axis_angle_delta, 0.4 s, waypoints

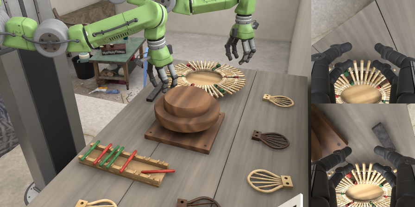R 431 157 71, 5 13 -99, -92 39 0, 39, tips 18 -28 147, 18 28 147, -18 28 147, -18 -28 147. L 577 504 73, 0 0 -100, 92 -39 0, 40, tips 18 28 146, 18 -28 146, -18 -28 146, -18 27 146. Base. Camera 929 -579 537, -50 69 -52, 82 57 -4

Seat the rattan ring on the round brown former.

right position: 0.0 0.3 -2.7; rotation: 0.92 -0.26 -0.29 0.2; gripper: 3.9; thumb: 0.0 0.0 0.1; index: 0.0 0.0 0.0; middle: 0.0 0.0 0.0; ring: 0.0 0.0 0.0
left position: -0.2 0.0 -2.6; rotation: 0.38 -0.88 0.28 0.2; gripper: 4.0; thumb: 0.0 0.0 0.1; index: 0.0 0.0 -0.1; middle: 0.0 0.0 -0.1; ring: 0.0 0.1 -0.1
base: 0.0 0.0 0.0
